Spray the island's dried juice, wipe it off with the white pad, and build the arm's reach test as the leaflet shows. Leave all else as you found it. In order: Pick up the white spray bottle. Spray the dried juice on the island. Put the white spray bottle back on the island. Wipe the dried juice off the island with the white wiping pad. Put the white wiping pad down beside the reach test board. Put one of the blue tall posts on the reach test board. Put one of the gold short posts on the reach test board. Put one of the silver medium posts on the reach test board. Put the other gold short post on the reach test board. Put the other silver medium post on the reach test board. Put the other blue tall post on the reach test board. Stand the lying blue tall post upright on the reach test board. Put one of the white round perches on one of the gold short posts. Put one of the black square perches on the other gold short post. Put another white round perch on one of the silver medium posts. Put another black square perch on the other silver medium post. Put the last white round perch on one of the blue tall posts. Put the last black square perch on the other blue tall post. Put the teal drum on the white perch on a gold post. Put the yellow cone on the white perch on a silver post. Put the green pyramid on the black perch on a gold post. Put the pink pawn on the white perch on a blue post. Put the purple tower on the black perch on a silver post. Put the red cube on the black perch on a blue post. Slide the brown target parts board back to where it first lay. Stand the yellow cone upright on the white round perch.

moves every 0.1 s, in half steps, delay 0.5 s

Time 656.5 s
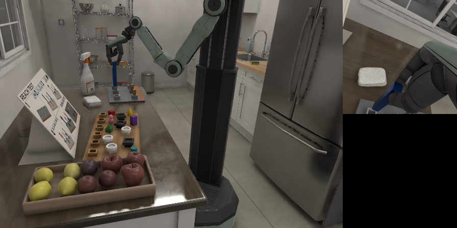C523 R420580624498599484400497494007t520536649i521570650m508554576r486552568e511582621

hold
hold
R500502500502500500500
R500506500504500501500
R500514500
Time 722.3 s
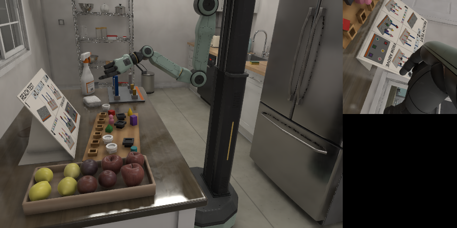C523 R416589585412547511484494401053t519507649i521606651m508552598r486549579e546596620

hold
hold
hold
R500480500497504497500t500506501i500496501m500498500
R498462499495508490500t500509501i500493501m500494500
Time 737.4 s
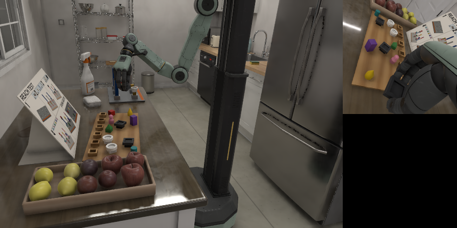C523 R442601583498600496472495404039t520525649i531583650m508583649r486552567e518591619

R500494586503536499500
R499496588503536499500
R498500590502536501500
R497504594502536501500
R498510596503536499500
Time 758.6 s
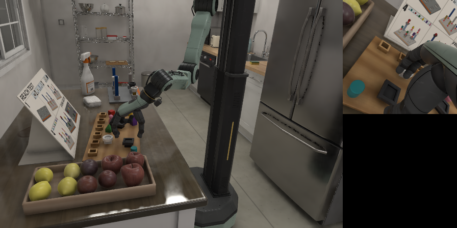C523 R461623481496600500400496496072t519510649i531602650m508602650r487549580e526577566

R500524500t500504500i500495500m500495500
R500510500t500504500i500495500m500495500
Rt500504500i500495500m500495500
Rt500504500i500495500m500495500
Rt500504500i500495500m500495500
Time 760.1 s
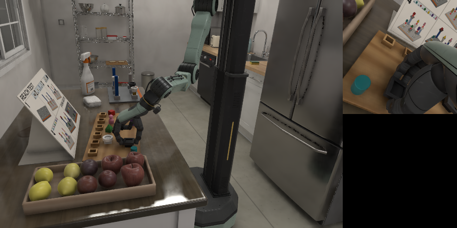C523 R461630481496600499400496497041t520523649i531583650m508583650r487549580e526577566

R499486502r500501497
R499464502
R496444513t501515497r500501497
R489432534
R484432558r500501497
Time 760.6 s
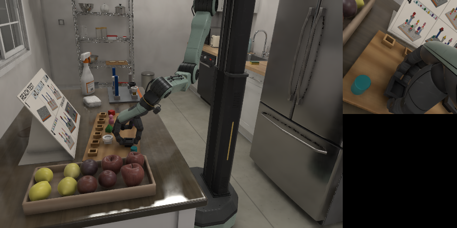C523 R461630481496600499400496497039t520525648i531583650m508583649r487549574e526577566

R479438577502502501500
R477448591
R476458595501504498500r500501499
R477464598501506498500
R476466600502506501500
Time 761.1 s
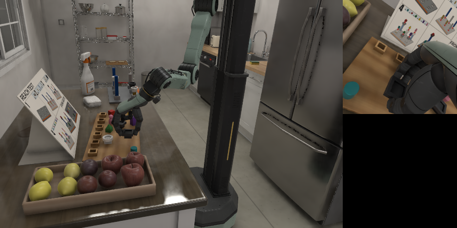C523 R460619484496600499400496497039t520525649i531583650m509583650r487550570e526578568

R476468601502506501500
R478472602503508499500
R480474603503510499500
R480476603503510499500
R479480605502512501500
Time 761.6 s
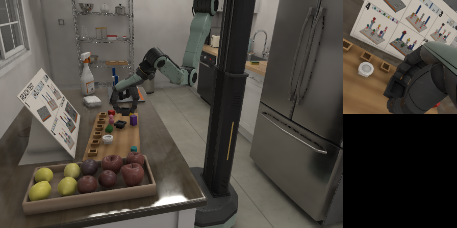C523 R454604509496600498400496500039t520525649i531583650m509583650r486551568e526585581

R481480605502514501500
R483482606503514499500
R483482606503514499500
R483484606502516501500
R483486606502518501500
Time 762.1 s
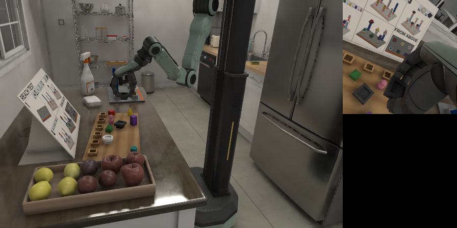C523 R448596537496600499400496508039t520525648i531583650m509583650r486552567e526590594

R483488606504520499500
R485488606503520499500
R487488607502522501500
R487490607502524501500
R487492605503524499500
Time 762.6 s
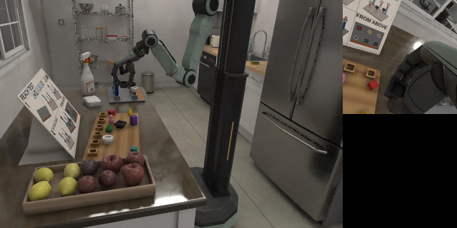C523 R443591567496600499402496521039t520525648i531583650m509583650r486552567e527592604

R487492605503524499500
R487494607502526501500
R488496608504528501500
R490496608504530501500
R490498608502530501500
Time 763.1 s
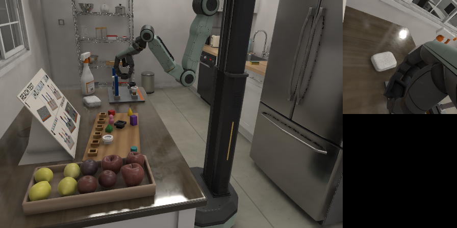C523 R440588597496600500408497540039t520525649i531583650m509583650r486552567e527593612

R490502608503530499500
R493504607503532499500
R493504607502534501500
R495508608502534501500
R495512608504536501500
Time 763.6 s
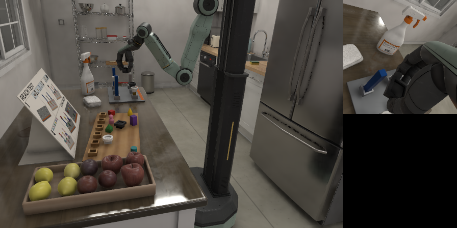C523 R437586626497600502421497562039t520525648i531583650m509583650r486552567e524593618

R495516608504538501500
R497524602503536499500
R499534594503532499500
R500542571502526501500
R498544537502514501500
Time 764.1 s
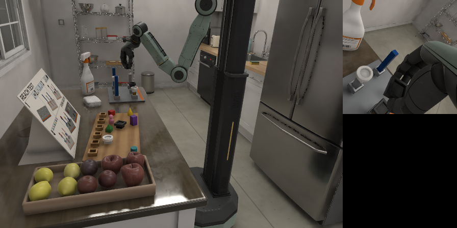C523 R436587656498600502443497582039t520525648i531583650m509583650r486552567e518591625

R500534513504506501500
Rt502514498m499493498
R499504497
hold
hold
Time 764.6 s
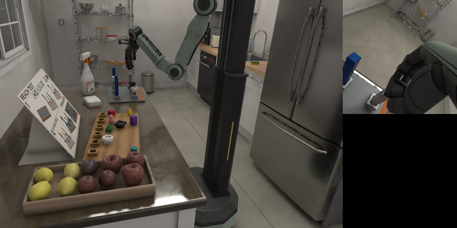C523 R435595682500600502471498596039t520525648i531583650m509583650r486552567e515589632

hold
R500506500500496500500
R498514499499494497500
R498516499
R500516500500500500500
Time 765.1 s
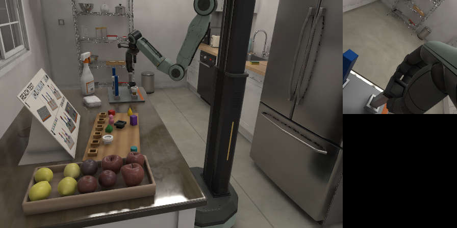C523 R435600684499600504474496596039t520525649i531583650m508583650r486552567e517590631

R500516500
R500514500
R500514500
R500514500
Rt500515497
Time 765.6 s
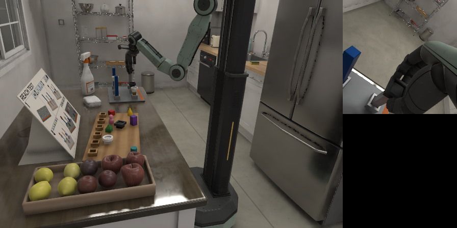C523 R435602684500600504471497596039t520525649i531583650m508583650r486552567e518590631

R500502500
hold
hold
Rt500507499i500496499m500497499
R500502500t501500500i500499500m500499500
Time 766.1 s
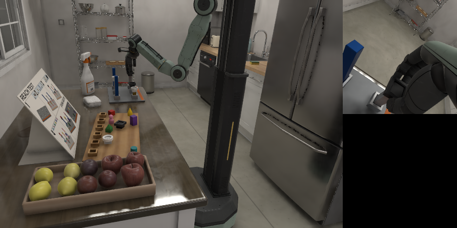C523 R435606684500600504472497596039t520525649i531583650m508583650r486552567e520591630

Rt500499500i500501500m500501500
hold
Rt500500499i500502500m500501500
R500494500t500499500m500501500
R500472500t500495500i500505500m500506500r500500501
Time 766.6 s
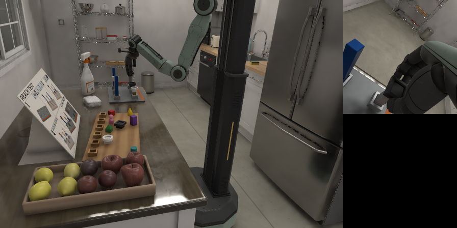C523 R435607684500600504472496596040t520524649i531583650m508583650r486552567e520591630

R501448496500498500500t500493500i500509500m500509500r500498505
R504436476500490500500t500491500i500511500m500511500r500497508
R503434453500478500500t500491500i500511500m500511500r500497508
R506444428500466500500i500508500m500508500r500499506
R508456410499458497500t500497500r500500504
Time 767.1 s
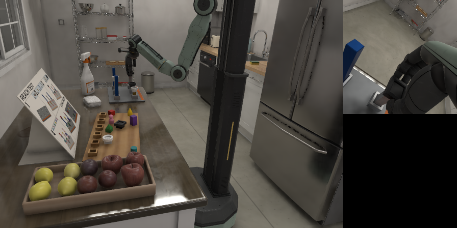C523 R435606684500600504472497596044t520522649i531586650m508585650r486552567e520591630

R508468402499456497500
R507476401498456499500
R506482403498456499500t500501500r500500501
R506486403498454499500
R507490401498454499500
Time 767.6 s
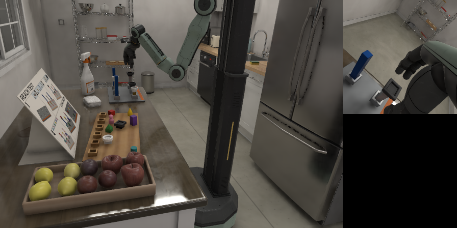C523 R436589672499600504453496588071t520510649i531601650m508601650r487548578e517590629

R507492401496454499500
R505494401496454499500
R505496401498454499500
R505498401498456499500
R503500400496456499500
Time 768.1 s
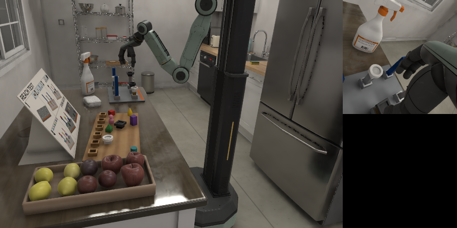C523 R438583644497600504420496560072t520511649i531602650m508601650r487548580e521592624

R503502400496454499500
R503504400498454499500
R503506400498454499500
R503508400498454499500
R503510400496456501500
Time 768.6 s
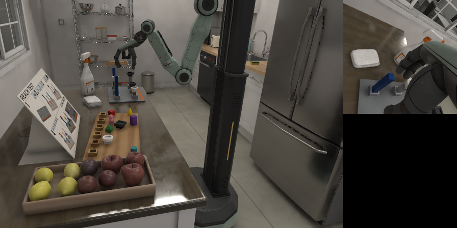C523 R439582617497600502402496522071t520511649i531602650m508601650r487548580e524593619

R503512400496456501500
R503514400498454499500
R501514398498454499500
R501516398496454499500
R500518397496454499500
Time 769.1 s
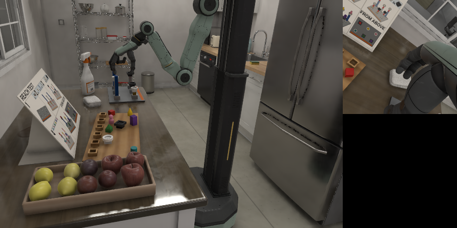C523 R439583589497600501403497478071t520511649i531602650m508601650r487548580e523592614

R499520399497456501500
R501522399497456501500
R501526398496456499500
R500528397496454499500
R498530396497454501500
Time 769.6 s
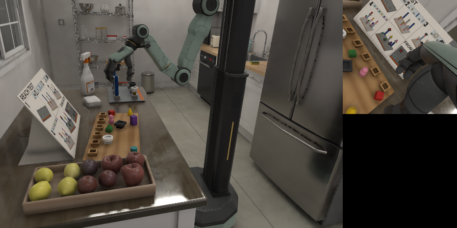C523 R440587561498600499421498439071t520511649i531602650m508601650r487548580e519591608

R500532397497456501500
R500536397496456499500
R500538397496456499500
R497540405497460501500
R497542413497464501500
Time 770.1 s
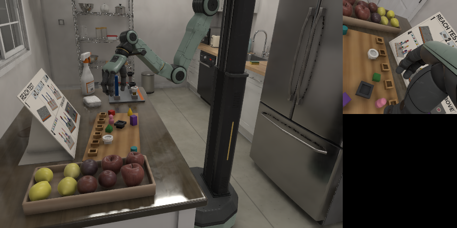C523 R440594532499600498455498411071t520511649i531602650m508601650r487548580e512587600

R499544424496468501500
R499544437496472501500
R499546445497476501500
R497546451497480501500
R499552464498486499500
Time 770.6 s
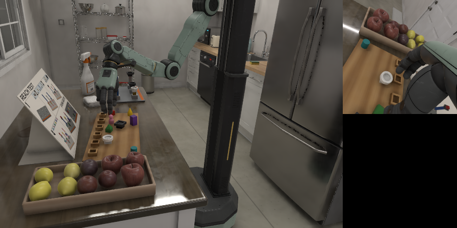C523 R439604505500600498494498400071t520511649i531602650m508601650r487548580e502578586

R500552481498492499500
R500534494
hold
R499502502499500502500
hold
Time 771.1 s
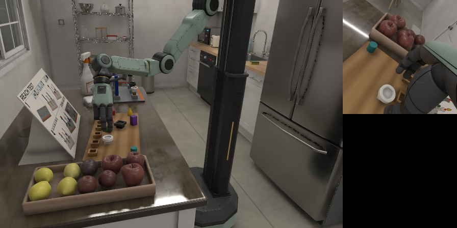C523 R439617488501600497518497402071t520511649i531602650m508601650r487548580e494567575

R500504500t500502500m500498500
R500514500t500505500i500496500m500495500
R498526499t500505500m500495500
R498532499t500505500m500495500
R500530500t500504500i500495500m500495500
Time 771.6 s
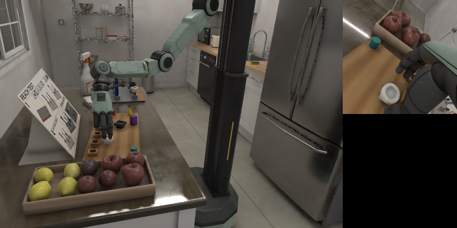C523 R439623487501600496521496402071t520511649i531602650m508601650r487548580e492564573

R500518500t500504500m500494500
Rt500504500i500495500m500494500
Rt500504500i500494500m500494500
Rt500504500i500494500m500494500
Rt500504500i500494500m500494500
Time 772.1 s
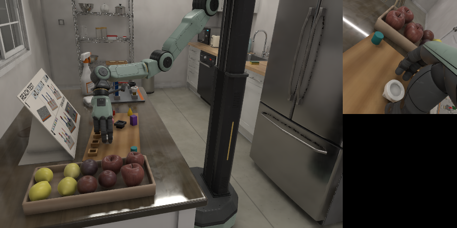C523 R438629487501600496521496402061t520516649i531598650m508595650r487548580e492563573

Rt500504500i500493500m500494500
Rt499504500i500493500m500494500
Rt499504500i500493500m500494500
Rt500499500i500496499m500500499
Rt501506499m500497498r500500499
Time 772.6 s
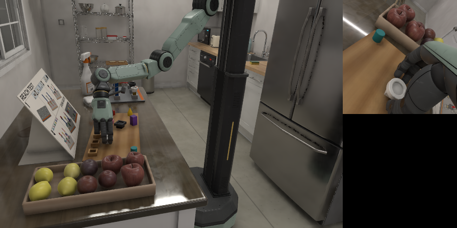C523 R438630486501600496521496402045t520522649i531588650m508586650r487548580e492563572

Rt501513498i499496499m500495498r500500497
Rt501517497i499494499m500493498r500500496
Ri499493498r500500496
Rt501515497i499491498m500492498r500500497
R500496500r500500497
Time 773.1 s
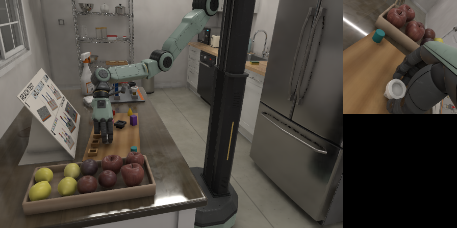C523 R438630486501600496521496402039t519523649i531581650m508581650r487548580e492563572

R499476504r500501497
R499454510500502500500
R495442530500508500500r500501497
R492440550500512500500
R489440568500514500500r500501497
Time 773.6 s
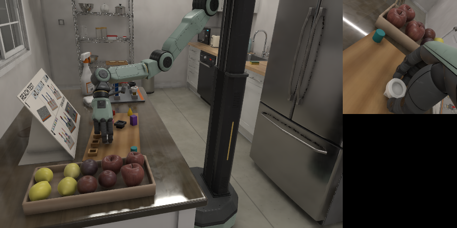C523 R438630486501600496521496402036t520526649i531581650m508580650r487548574e492563572

R484442583501516498500
R481448591501518498500
R480452594503520499500r500501499
R481456597503520499500
R481458597501522498500
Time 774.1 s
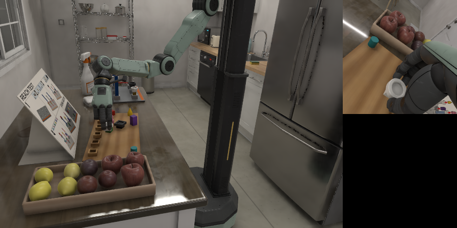C523 R437616495499600495514496401036t520526649i531581650m508580650r486550570e495569578

R481462599501522498500
R480464601503522499500
R480466601503522499500
R482468601503522499500
R482470601503522499500
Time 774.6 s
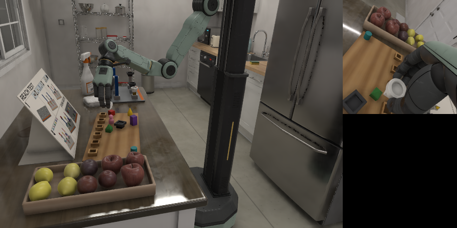C523 R432602520499600495495495400036t520526649i531581650m508580650r486551568e498578591

R481472603503522499500
R481472603501524498500
R481472603501524498500
R481474605503524499500
R481478605503524499500
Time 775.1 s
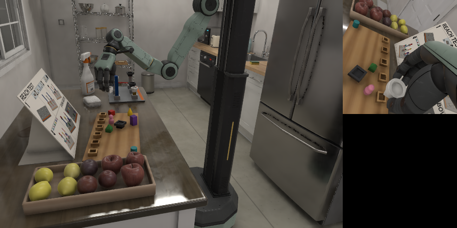C523 R427592548498600495474495404036t520526649i531581650m508580650r486551568e500582604

R483478604503524499500
R483480606503524499500
R481480605503526499500
R483482606501526498500
R483482606500526500500
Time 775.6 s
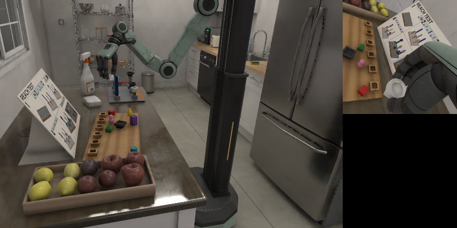C523 R423585577497600496452495412036t520526649i531581650m508580650r486551568e500583615

R483484606502526501500
R483488606502526501500
R483490606503526499500
R483490606503526499500
R485492606502526501500
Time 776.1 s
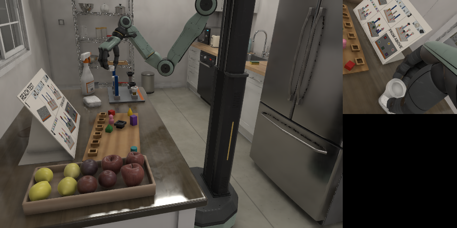C523 R418579607497600496433495426036t520526649i531581650m508580650r486551568e498582626

R485498606502526501500
R485500606502526501500
R485506606502528501500
R485514605502528501500
R486524594502524501500
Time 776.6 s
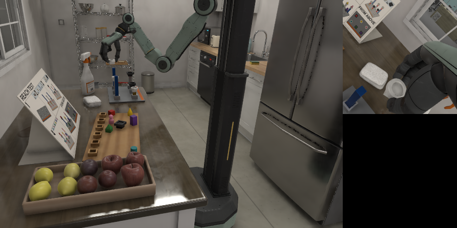C523 R414576636497600497416496445036t520526649i531581650m508580650r486551568e497580638

R488536582502522501500
R492544556502516501500
R498548527
R500536506
hold
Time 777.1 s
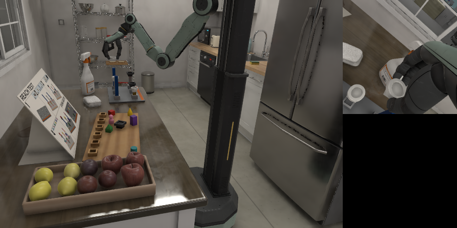C523 R410578666496600498405496469036t520526649i531581650m508580650r486551568e497577649

R499502497
hold
hold
R501502498
R499506497502498501500
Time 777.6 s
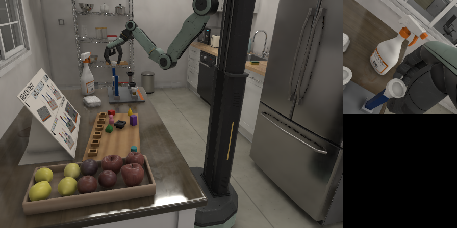C523 R409588677496600499403496477036t520526649i531581650m508580650r486551568e500578651

R499510497502496501500
R498510499503494499500
R498512499
R498512499500498500500
R500514500
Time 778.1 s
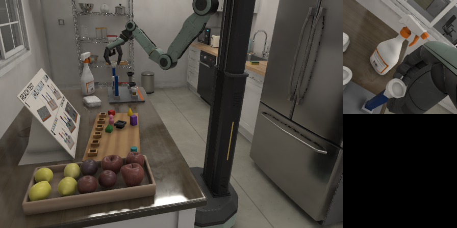C523 R409589676496600500403496477036t520526649i531581650m508580650r486551568e501579651

R500514500
R500514500
R500514500
R500510500
hold
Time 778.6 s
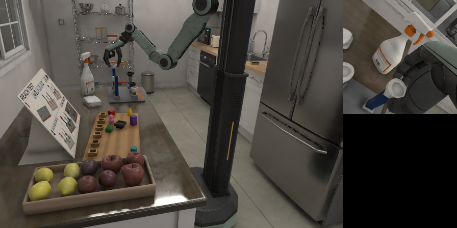C523 R408592676497600501404497473036t520526649i531581650m508580650r486551568e501579650

hold
R501502498t501511498i499494499m500495498
Rt500503500i500498500m500498500
R500502500t500499500i500501500m500501500
hold
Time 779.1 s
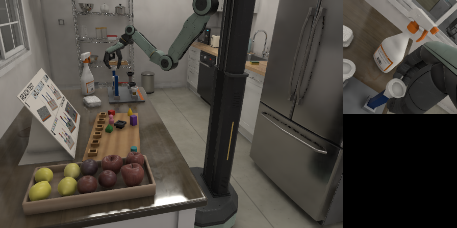C523 R408596676497600501404497474036t520526649i531581650m508580650r486551568e502580650

Ri500501500m500501500
R500496500t500499500i500501500m500501500
R502474501t500497500i500504500m500504500
R501450498t500493500i500509500m500509500r500499504
R502440486t500492500i500511500m500512500r500499506
R504440468500498500500t500491500i500511500m500512500r500499506
R510452436500496500500t500490499i500510499m500511499r500499506
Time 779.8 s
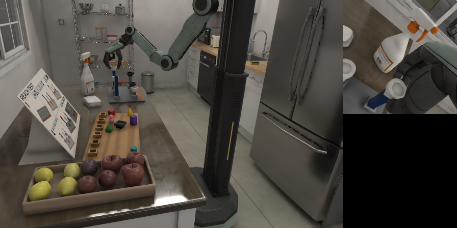C523 R408596676497600501404497473039t520523649i531582650m508581650r486551568e502580649

R515466408500494500500t500493499i500507499m500508499r500499505
R519482395500492500500t500497500r500499504
R520494391500490500500t500501500
R522502392499490502500
R522506394497488501500t500502500r500500501
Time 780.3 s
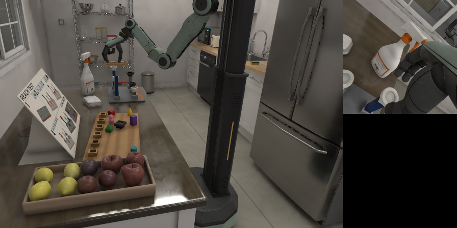C523 R409584673496600501404497473060t520515649i531594651m508594650r487550573e499578650

R522510394498488499500
R524512392500486500500
R524514394499484502500
R525516395499484502500
R527518395499484502500
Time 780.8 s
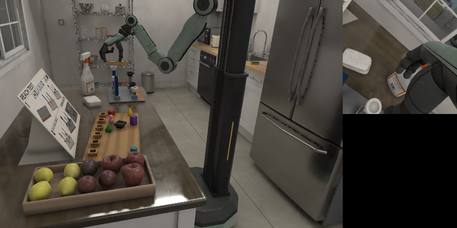C523 R414579645495600501406495466073t519510648i531601650m508602650r487549579e501583638

R525520397499482504500
R525522397497480503500
R527524397497480501500
R529526398499478504500
R529528398499478504500
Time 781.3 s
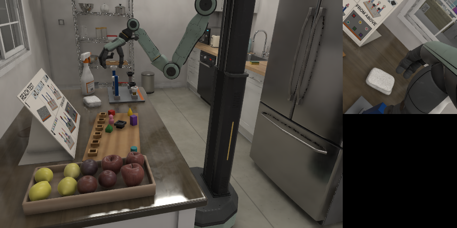C523 R420582615493600501412495453072t519511648i531601650m508602650r487549580e508587626

R528530400499478504500
R530532400499476504500
R530534400499474504500
R529536402499474504500
R529540404499474504500
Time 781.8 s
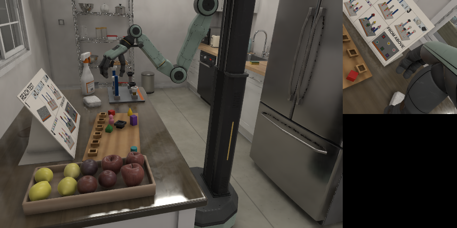C523 R427589585490600500422492438072t519511648i531601650m508602650r487549580e517591617

R529542404499472504500
R530546407499472504500
R529550409499472504500
R527560416499474504500
R523566428497476503500
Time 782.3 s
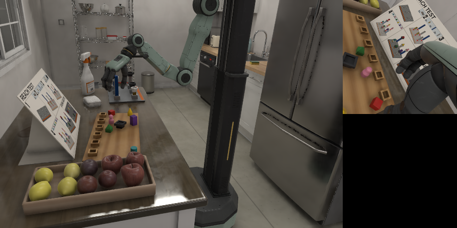C523 R435598557487599498439491421072t519511648i531601650m508602650r487549580e523592611

R517564455497484503500
R508552482
R502530494497498501500
hold
hold
